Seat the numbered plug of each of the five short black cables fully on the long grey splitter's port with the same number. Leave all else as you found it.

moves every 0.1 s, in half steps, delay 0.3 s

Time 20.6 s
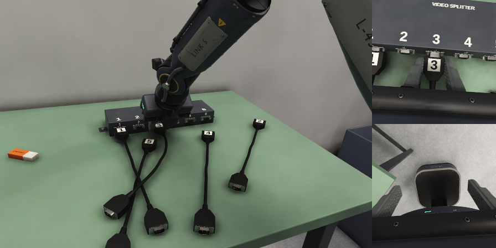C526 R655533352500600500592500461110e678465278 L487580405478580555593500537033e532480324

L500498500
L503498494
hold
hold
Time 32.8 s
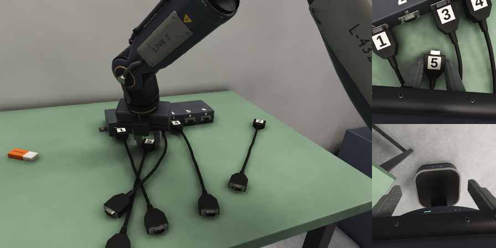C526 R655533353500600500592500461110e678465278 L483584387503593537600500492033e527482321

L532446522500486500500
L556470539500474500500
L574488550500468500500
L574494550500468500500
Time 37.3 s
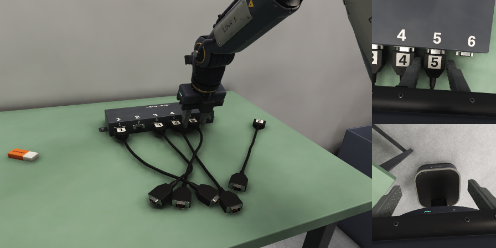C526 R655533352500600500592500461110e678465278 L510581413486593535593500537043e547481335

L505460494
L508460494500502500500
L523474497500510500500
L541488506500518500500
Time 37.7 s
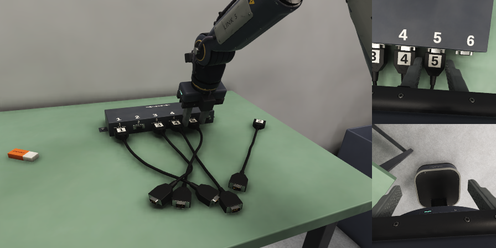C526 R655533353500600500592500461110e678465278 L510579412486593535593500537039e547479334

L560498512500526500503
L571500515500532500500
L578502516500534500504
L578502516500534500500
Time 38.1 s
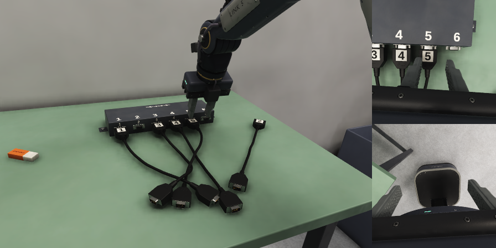C526 R655533352500600500592500461110e678465278 L515573412489593536595500531039e548477331

L575502516500534500500
L578502516500534500500
L578504516500534500500
L577502515500534500500
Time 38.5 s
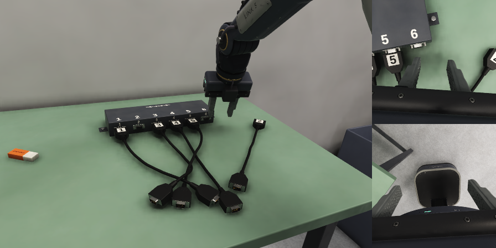C526 R655533353500600500592500461110e678465278 L530574416497593537600500508043e550476331

L574502515501532499503
L568500512501530499500
L553502508500524500500
L537500505501516501500
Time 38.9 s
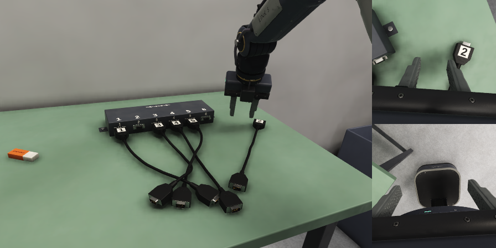C526 R655533353500600500592500461110e678465278 L546575420506593536599500483043e551478334

L523498502500510500500
L511498500
hold
hold
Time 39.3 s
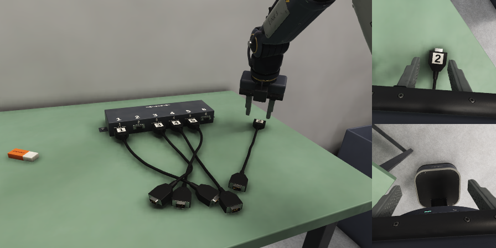C526 R655533353500600500592500461110e678465278 L557576423513593535594500466046e552479336

hold
L502514504503500500500
L503528508
L503536506
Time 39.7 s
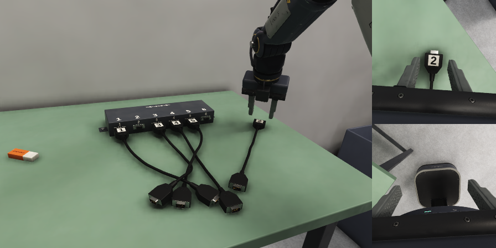C526 R655533353500600500592500461110e678465278 L559576423514593534593500464046e552479336

L503530503
L503518497
hold
L500498497
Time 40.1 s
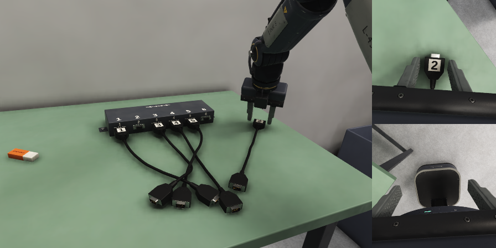C526 R655533353500600500592500461110e678465278 L559582425514593535593500464046e552482339

L500498497500500500476
hold
hold
hold
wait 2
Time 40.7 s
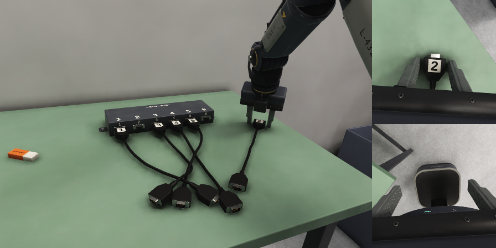C526 R655533353500600500592500461110e678465278 L559584425514593535593500464046e552483340

hold
hold
L501480499
L501458499
L500432497
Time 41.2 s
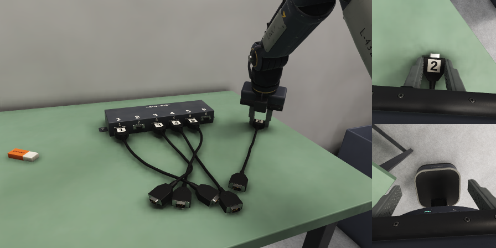C526 R655533353500600500592500461110e678465278 L559584424514593535593500464033e552483340

L496420496500498500500
L470422488501492501500
L439440478500484500500
L414468466500478500500
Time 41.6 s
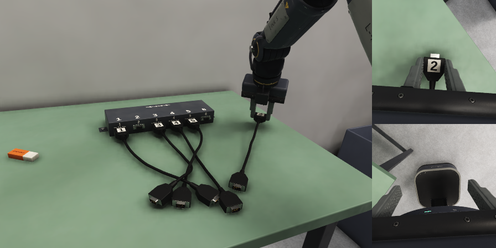C526 R655533353500600500592500461110e678465278 L559576424514593535593500464033e552480337

L398488462500472500500
L391496461500470500500
L393498459500472500500
L391496461501472501500
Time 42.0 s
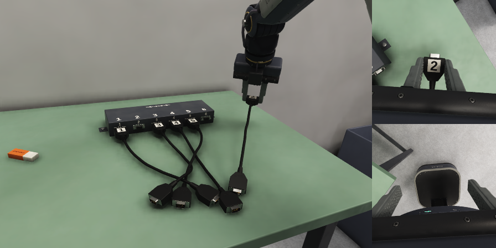C526 R655533353500600500592500461110e678465278 L548564421510592537596500474033e550475329

L394498461500472500500
L394498461499472501500
L391498458499472501500
L393498459501472501500
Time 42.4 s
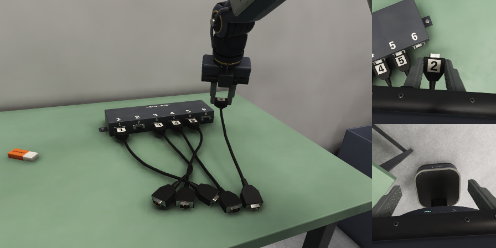C526 R655533353500600500592500461110e678465278 L525564412502592539600500495033e545473324

L391498458501472501500
L391498458500470500500
L398502462500472500500
L420522471500480500500
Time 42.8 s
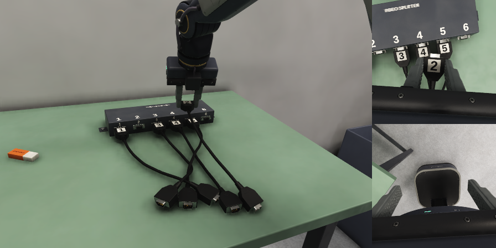C526 R655533353500600500592500461110e678465278 L502564404494592538599500515033e541474322

L443542482501486501500
L471556492
L490554499
L500548503
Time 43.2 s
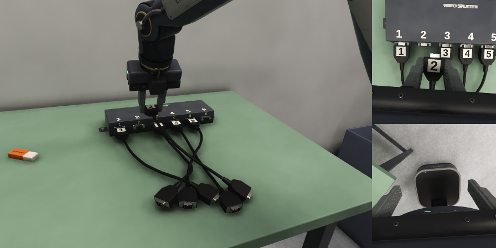C526 R655533352500600500592500461110e678465278 L481566397487592536594500534033e536477323

L500538500
L501522499
L501504499500498500500
hold
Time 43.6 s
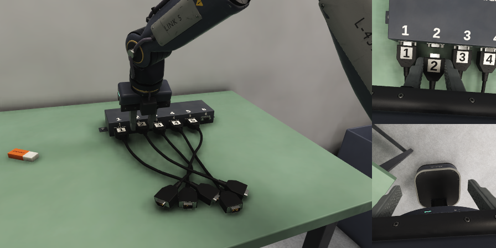C526 R655533353500600500592500461110e678465278 L477578397485592536593500537033e532482327

L501496499500500500500
hold
L500498500
L499500504499502499500
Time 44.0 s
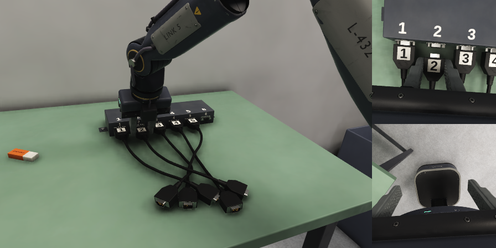C526 R655533353500600500592500461110e678465278 L477581397485592536593500537033e532484329

L497500509
L496498510
L496496510
L496496510
L495498514
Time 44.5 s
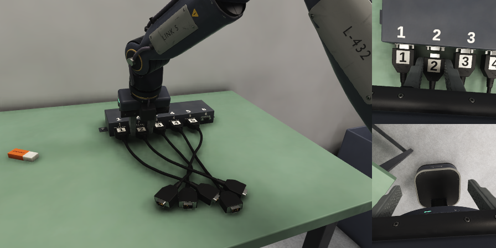C526 R655533353500600500592500461110e678465278 L476581398486593535593500536033e531485330

L495498517
L493498519
L493498519
L495498514
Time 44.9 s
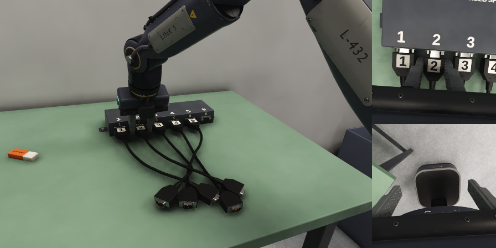C526 R655532352500600500592500461110e678465278 L476581400487593534593500536033e531486331

L499498504
L500498500
L504498496504500501500
L504498496
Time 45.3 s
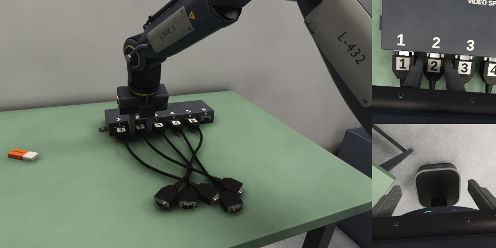C526 R655533352500600500592500461110e678465278 L475581400487593533593500537033e531487332

hold
hold
hold
L504498496499500499510
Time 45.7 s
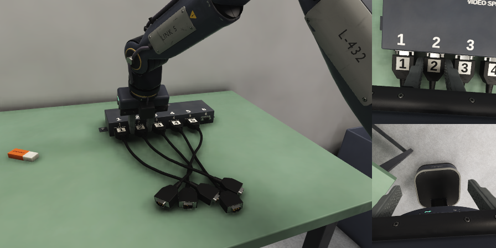C526 R655533353500600500592500461110e678465278 L475581400486592535593500537033e531486331

L504498496499500499506
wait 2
L501496496
L501484496
L501468496
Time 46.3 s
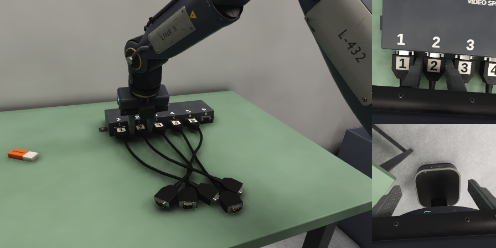C526 R655533353500600500592500461110e678465278 L476581400486593535593500537042e531486331

L501458496
L501458496
L501448496
L501432496500500500503
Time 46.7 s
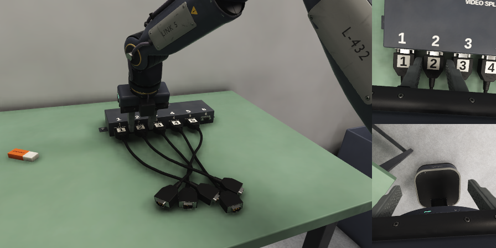C526 R655533353500600500592500461110e678465278 L476578400486593535593500537039e532485330

L504420490
L507418484500500500515
L512434467
L521458448500500500521
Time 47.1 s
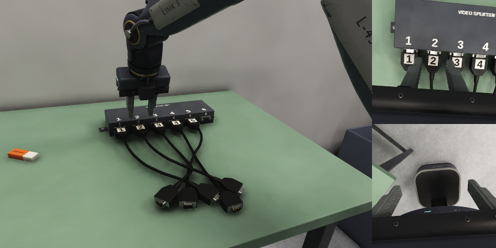C526 R655533353500600500592500461110e678465278 L476567399486593535593500537039e534481327

L522480444
L516492457
L509498476
hold
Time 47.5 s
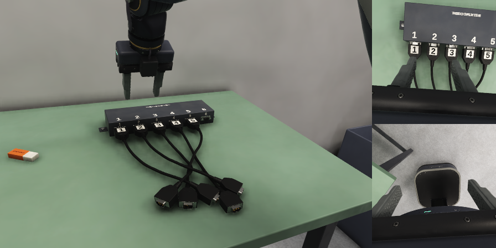C526 R655533353500600500592500461110e678465278 L479554393486593535593500537060e538473318

L503500497
hold
hold
hold
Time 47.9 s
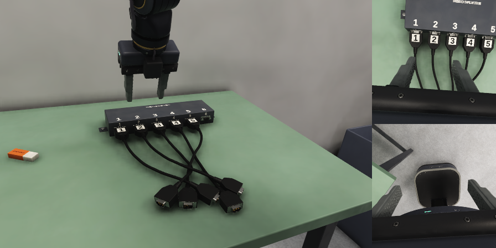C526 R655533353500600500592500461110e678465278 L481553387486593535593500537060e539470314

hold
hold
hold
hold
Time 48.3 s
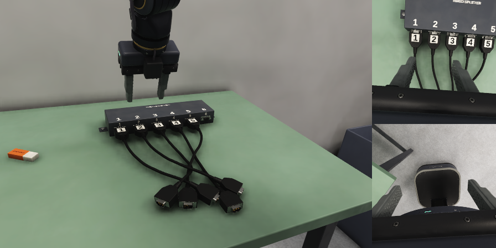C526 R655533353500600500592500461110e678465278 L481553387486593535593500537060e539470314

hold
hold
hold
hold
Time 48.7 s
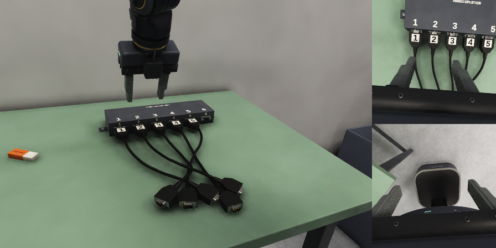C526 R655533353500600500592500461110e678465278 L481553387486593535593500537060e539470314

done
